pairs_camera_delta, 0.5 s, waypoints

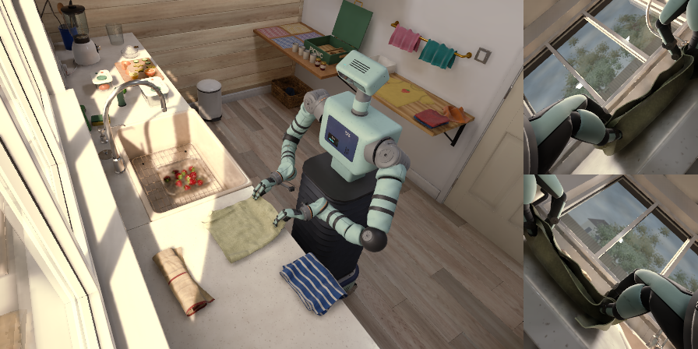R -24 103 1546, -61 79 8, -47 -28 -84, 0, tips 12 33 105, 18 44 106, 4 43 105. L 61 205 1440, -73 64 24, 59 42 69, 0, tips 12 -33 105, 18 -43 106, 4 -42 104. Base. Camera 2063, 6 -74 -67

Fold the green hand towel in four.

R: position x=-3 y=-1 z=-5 grip=+20 thumb thumb_x=+1 thumb_y=-12 thumb_z=+0 index index_x=+0 index_y=+14 index_z=-1 middle middle_x=-1 middle_y=+15 middle_z=-1 | L: position x=-4 y=-1 z=-4 grip=+22 thumb thumb_x=+0 thumb_y=+13 thumb_z=-1 index index_x=-1 index_y=-16 index_z=-1 middle middle_x=+0 middle_y=-17 middle_z=+1 | base forward=+0 left=+0 turn_left=+0.0
